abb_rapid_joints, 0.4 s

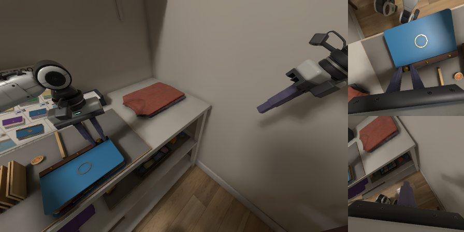R joints 110 79 -88 106 -72 85 -154, 457 -343 186, 31 33 -89, 10 -94 -31, 0. L joints 86 54 -77 103 90 -99 -100, 460 273 65, 0 0 -100, -53 85 0, 27. Torso joints 280. Base. Camera 154 -6 437, 75 -5 -66, -7 -100 0
T_ROB_R: MoveAbsJ [110.2,79.5,-88.0,105.8,-71.7,84.7,-153.6], vmax, fine, tool0;
T_ROB_R: g_MoveTo 0.0;
T_ROB_L: MoveAbsJ [85.8,54.1,-77.3,102.5,89.8,-99.5,-99.9], vmax, fine, tool0;
T_ROB_L: g_MoveTo 26.9;
Set_torso [280.0];
Set_base [0.0,0.0,0.0];

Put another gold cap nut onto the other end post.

T_ROB_R: g_MoveTo 0.2;
T_ROB_L: MoveAbsJ [87.7,53.6,-76.1,101.9,91.3,-102.0,-99.8], vmax, fine, tool0;
Set_base [-0.1,0.0,0.0];
